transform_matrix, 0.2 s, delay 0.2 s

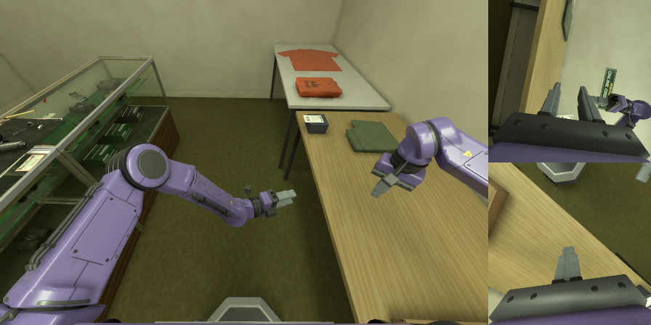R 425 -399 281, -1 0 -100, 66 75 -1, 0. L 475 -167 166, 34 -93 -10, 4 -10 99, 34. Base. Head 0 48. Camera 129 1 742, 67 0 -74, 0 -100 0
right matrix: -0.755 0.656 -0.007 0.425 0.656 0.755 -0.004 -0.399 0.002 -0.008 -1.000 0.281; gripper: 0.000
left matrix: 0.939 0.035 0.343 0.475 0.344 -0.099 -0.934 -0.167 0.001 0.994 -0.105 0.166; gripper: 0.034
base: 0.000 0.000 0.000
head: 0.002 0.839

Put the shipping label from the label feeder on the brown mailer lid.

right matrix: -0.755 0.655 -0.006 0.425 0.655 0.755 -0.003 -0.400 0.003 -0.007 -1.000 0.281
left matrix: 0.939 0.035 0.343 0.475 0.345 -0.099 -0.933 -0.168 0.001 0.994 -0.105 0.166
base: 0.028 0.000 -0.005
